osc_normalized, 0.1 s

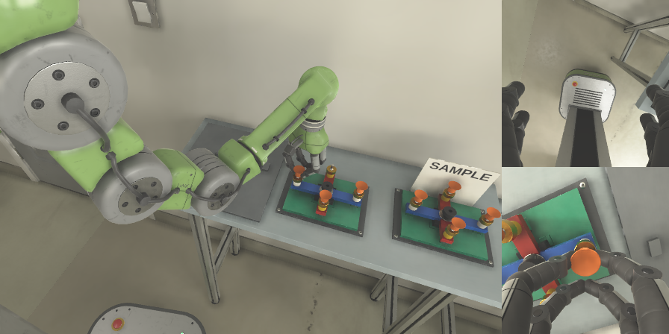R 430 -482 88, 0 1 -100, 51 86 0, 11, tips 18 -13 146, 18 14 146, -18 4 145, -18 -6 145. L 416 94 168, 0 0 -100, 17 -98 0, 126, tips 18 74 147, 18 -74 147, -18 -74 147, -18 74 147. Base. Camera -157 -431 721, 67 10 -74, 15 -99 0

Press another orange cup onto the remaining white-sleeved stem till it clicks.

[0.001, 0.002, -0.015, 0.000, 0.000, 0.000, 1.00, 0.000, 0.000, 0.000, 0.000, 0.000, 0.000, 0.000, 0.000, 0.000, 0.000, 0.000, 0.000, 0.000, 0.000, 0.000, 0.000, 0.000, 0.000, -1.00, 0.000, 0.000, 0.000, 0.000, 0.000, 0.000, 0.000, 0.000, 0.000, 0.000, 0.000, 0.000, 0.000, 0.000, 0.000]
